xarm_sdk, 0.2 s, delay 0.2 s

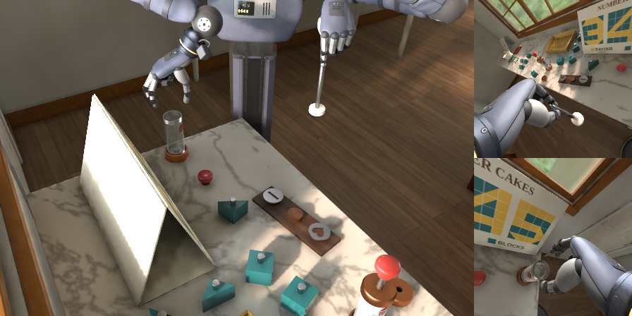R 447 -203 186, 0 0 -100, 23 -97 0, 64, tips 15 7 124, 24 86 126, 6 87 125, -10 40 66, -22 39 60. L 427 176 302, 0 0 -100, -100 0 0, 0, tips 14 -35 124, 16 -55 126, 6 -45 63, -10 -43 56, -22 -42 51. Base. Camera 1362 26 787, -76 -5 -65, -6 100 0
right.set_servo_cartesian([446.7, -202.6, 185.9, 179.8, -0.2, 13.1])
right.set_gripper_position(570)
right.move_thumb(14.6, 7.0, 124.3)
right.move_index(23.5, 86.0, 125.7)
right.move_middle(6.4, 86.6, 124.9)
right.move_ring(-9.9, 40.0, 65.9)
right.move_little(-21.7, 38.8, 59.7)
left.set_servo_cartesian([426.6, 175.9, 302.4, 179.8, 0.1, -89.7])
left.set_gripper_position(0)
left.move_thumb(14.3, -35.3, 123.8)
left.move_index(16.2, -55.2, 126.0)
left.move_middle(6.1, -44.9, 62.6)
left.move_ring(-10.0, -42.8, 55.8)
left.move_little(-21.9, -41.6, 51.0)
base.move(0.0, 0.0, 0.0)

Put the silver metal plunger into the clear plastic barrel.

right.set_servo_cartesian([446.4, -204.3, 186.0, 179.8, -0.2, 13.1])
right.set_gripper_position(575)
right.move_thumb(14.6, 7.1, 124.4)
right.move_index(23.5, 86.2, 125.7)
right.move_middle(6.4, 86.7, 124.9)
right.move_ring(-9.9, 40.6, 65.3)
right.move_little(-21.5, 38.8, 59.7)
left.set_servo_cartesian([427.1, 174.7, 302.0, 179.8, 0.1, -89.7])
left.move_thumb(19.0, -62.2, 111.9)
left.move_index(21.8, -26.5, 111.6)
left.move_middle(6.1, -44.9, 62.4)
left.move_ring(-10.1, -43.1, 55.6)
left.move_little(-21.5, -41.6, 51.0)
base.move(0.0, 0.0, -6.1)
